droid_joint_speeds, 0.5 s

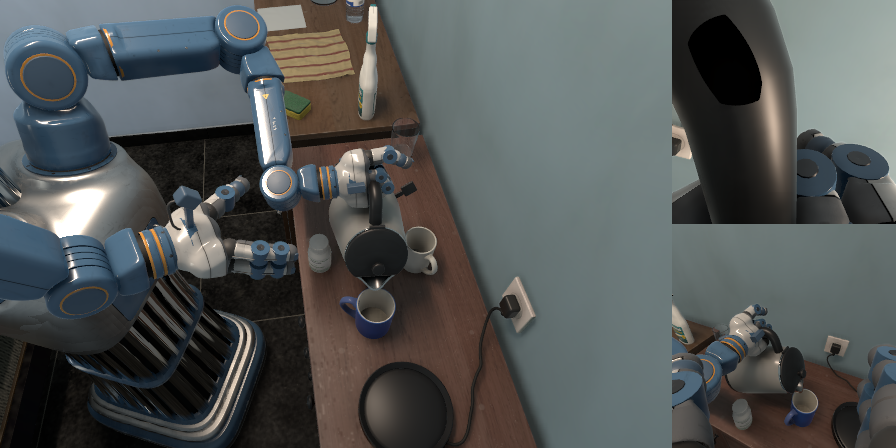R joints -9 22 -6 139 -46 -50 92, 473 -14 412, 68 69 -23, 71 -70 0, 115, tips 0 -72 116, 15 70 117, -15 70 117. L joints 45 80 52 107 163 88 -42, 640 229 291, 93 37 5, -21 40 89, 0, tips 0 20 119, 16 10 59, -15 9 58. Torso joints 320. Camera 660 -314 899, -14 55 -82, 97 25 0

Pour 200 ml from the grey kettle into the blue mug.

[0.00, 0.00, 0.00, 0.00, 0.00, 0.00, 0.00, 0.00, 0.000, 0.000, 0.000, 0.000, 0.000, 0.000, 0.000, 0.000, 0.000, -0.01, 0.10, 0.05, -0.05, -0.07, -0.02, -0.28, 0.89, 0.000, 0.000, 0.000, 0.000, 0.000, 0.000, 0.000, 0.000, 0.000, 0.000]
